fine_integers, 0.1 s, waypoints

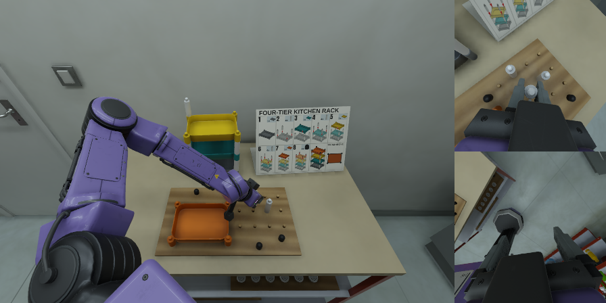R 373 -454 474, 0 0 -100, 0 -100 0, 94. L 513 223 104, 57 -13 -81, -21 -98 1, 25. Base. Head 38 44. Camera 116 50 733, 57 44 -69, 61 -79 0
37273,-45355,47443,-31414,-8,9,9400,51327,22280,10410,29060,-3057,9436,2466,0,0,0,6563,7612

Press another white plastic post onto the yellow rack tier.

37237,-45333,47513,-31411,-10,2,9400,52932,23474,23505,29149,-3113,9341,0,108,-7,9,6536,7611
